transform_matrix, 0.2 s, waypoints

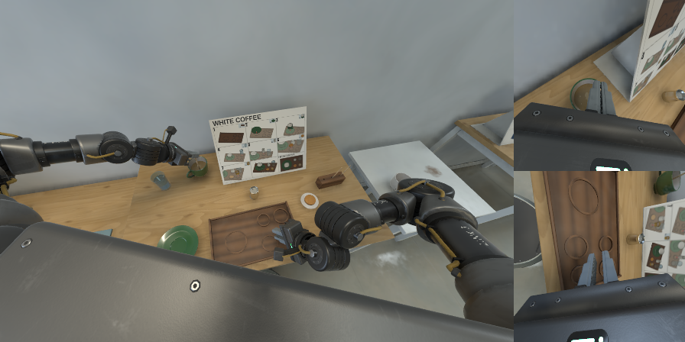R 297 -20 971, 33 52 -79, 65 48 59, 12. L 548 374 1004, 63 -31 -71, -44 -90 0, 1. Base. Head 11 54. Camera 122 17 1566, 57 11 -81, 20 -98 0
right matrix: -0.680 0.652 0.335 0.297 0.711 0.476 0.518 -0.020 0.178 0.590 -0.787 0.971; gripper: 0.012
left matrix: 0.634 -0.442 0.634 0.548 -0.312 -0.897 -0.313 0.374 0.707 0.001 -0.707 1.004; gripper: 0.001
base: 0.000 0.000 0.000
head: 0.200 0.949

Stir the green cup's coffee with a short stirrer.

right matrix: -0.885 0.403 0.233 0.259 0.450 0.611 0.651 0.045 0.120 0.681 -0.723 0.961
left matrix: 0.631 -0.447 0.634 0.574 -0.316 -0.895 -0.316 0.374 0.708 -0.001 -0.706 1.004; gripper: 0.000
head: 0.198 0.949
